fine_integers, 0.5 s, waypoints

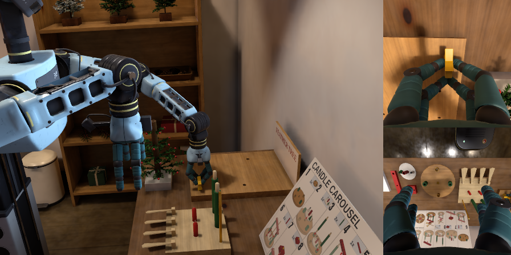R 376 -328 356, 0 0 -100, 0 100 0, 112, tips 19 -66 131, 19 66 131, -19 66 131, -19 -66 131. L 549 90 61, 0 -1 -100, -100 0 0, 6, tips 18 13 130, 19 -9 130, -19 -4 130, -19 6 130. Base. Camera 489 -1039 752, 3 92 -39, 100 -6 -5
37606,-32817,35573,7,-31400,-13,11170,1857,-6586,13115,1857,6571,13121,-1857,6571,13121,-1857,-6570,13121,54909,8975,6110,22165,-22201,68,601,1845,1324,13042,1857,-898,13036,-1857,-444,13035,-1857,576,13029,0,0,0

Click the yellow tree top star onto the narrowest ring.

37620,-32752,35586,2,-31411,-1,11170,1857,-6583,13116,1857,6567,13123,-1857,6567,13123,-1857,-6567,13122,54856,8963,13902,22061,-22291,38,0,1845,-197,12386,1857,1395,11778,-1857,1683,11683,-1857,-1510,11754,40,0,1
